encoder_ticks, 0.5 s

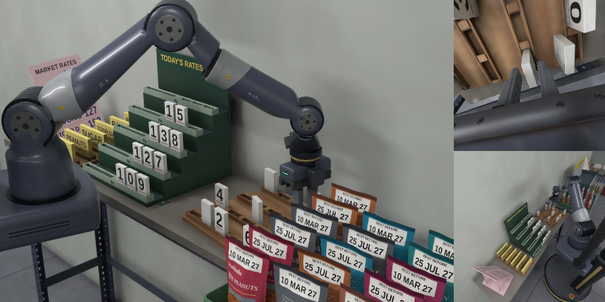R joints 28 62 59 0 59 -128, 574 -277 70, 1 0 -100, 99 17 1, 27. Torso joints 498. Base. Camera -165 -1448 762, 40 84 -37, 90 -43 -2
2370,2754,2715,2048,2719,589,27,498,0,0,2048

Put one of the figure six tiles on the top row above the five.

2370,2752,2719,2049,2713,593,0,498,0,0,2048
